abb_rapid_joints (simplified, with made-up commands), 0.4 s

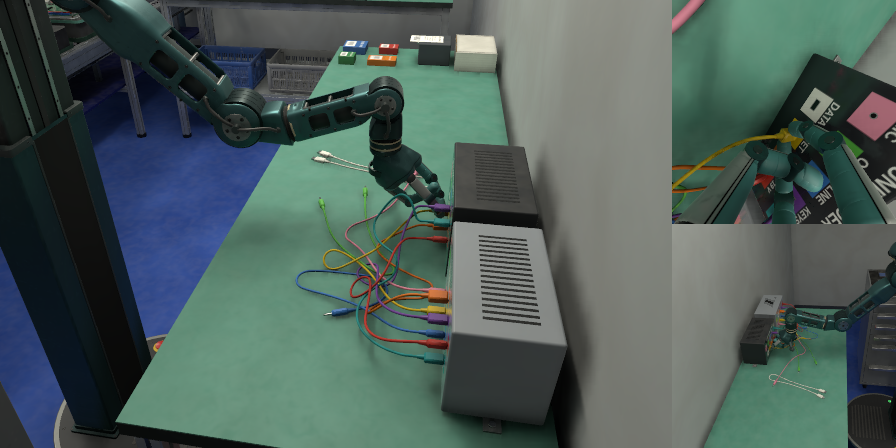R joints -6 38 68 0 -104 7, 679 54 902, 68 -1 -74, 73 -1 68, 23, tips 0 30 107, 13 7 156, -13 7 156. Torso joints 690. Base. Camera 660 -893 1488, -15 82 -56, 98 18 -1
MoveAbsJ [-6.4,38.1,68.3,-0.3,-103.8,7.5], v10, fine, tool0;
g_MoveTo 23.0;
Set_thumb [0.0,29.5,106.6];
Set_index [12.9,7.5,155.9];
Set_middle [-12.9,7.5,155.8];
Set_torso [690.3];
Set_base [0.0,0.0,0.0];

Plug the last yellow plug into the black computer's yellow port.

MoveAbsJ [-6.4,38.5,67.9,-0.4,-103.3,7.5], v20, fine, tool0;
g_MoveTo 37.4;
Set_thumb [0.0,29.4,106.7];
Set_index [22.0,12.6,155.9];
Set_middle [-20.3,12.3,156.0];
